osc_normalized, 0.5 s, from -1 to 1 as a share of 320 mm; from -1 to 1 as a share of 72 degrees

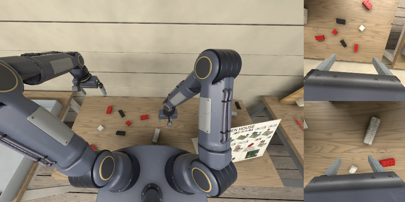R 368 -90 102, 0 0 -100, -9 100 0, 82. L 436 345 307, 0 0 -100, 0 100 0, 110. Base. Camera 43 3 834, 55 1 -83, 2 -100 0

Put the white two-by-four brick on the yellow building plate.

[0.071, -0.331, -0.027, 0.000, 0.002, -0.025, -0.49, 0.000, 0.000, 0.000, 0.000, 0.000, 0.000, -1.00, 0.000, 0.000, 0.000]
